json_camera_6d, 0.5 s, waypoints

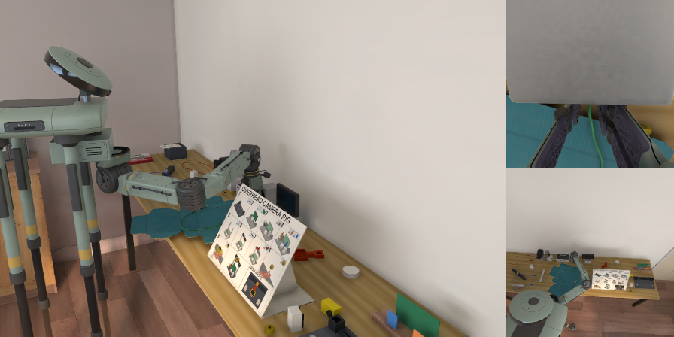R 12 162 1915, 10 93 36, 47 28 -84, 21. Base. Camera 796, 0 -95 -31
{"arm": {"position": [0.012, 0.162, 1.915], "rotation": [0.875, -0.259, 0.408, 0.472, 0.276, -0.837], "gripper": 0.021}, "base": [0.000, 0.000, 0.000]}

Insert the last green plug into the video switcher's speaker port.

{"arm": {"position": [-0.045, 0.112, 1.895], "rotation": [0.813, -0.441, 0.380, 0.511, 0.226, -0.829], "gripper": 0.033}, "base": [0.000, 0.000, 0.000]}
